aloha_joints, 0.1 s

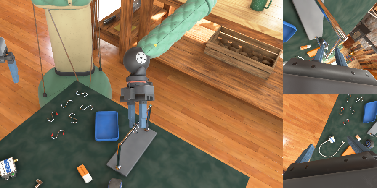R joints 96 31 -85 85 94 -98 55, 881 -103 292, 0 0 -100, 0 100 0, 110. L joints 94 53 -107 103 37 -48 24, 942 303 135, 79 -3 -61, 49 63 61, 35. Torso joints 629. Camera 1473 191 843, -68 14 -72, 12 99 9
[1.641, 0.923, -1.868, 1.795, 0.643, -0.843, 0.424, 0.32, 1.672, 0.532, -1.478, 1.477, 1.636, -1.718, 0.954, 1.00, 0.629]

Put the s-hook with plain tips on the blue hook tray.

[1.641, 0.923, -1.868, 1.795, 0.643, -0.843, 0.424, 0.14, 1.672, 0.532, -1.478, 1.477, 1.636, -1.718, 0.953, 1.00, 0.629]
